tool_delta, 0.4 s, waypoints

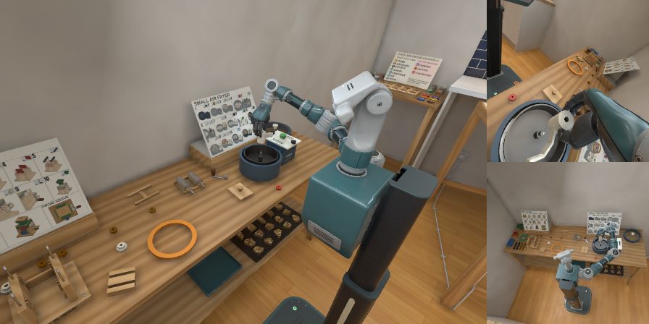R 116 577 1131, 1 100 -1, -55 0 -83, 28, tips 15 25 124, 24 68 125, 6 66 125, -10 43 56, -22 42 51. Base. Camera 815, 3 55 83, 100 -5 0

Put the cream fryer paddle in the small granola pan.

R500500500500500500485t502522494i498488497m500491497r500500500l501499500 B497484500
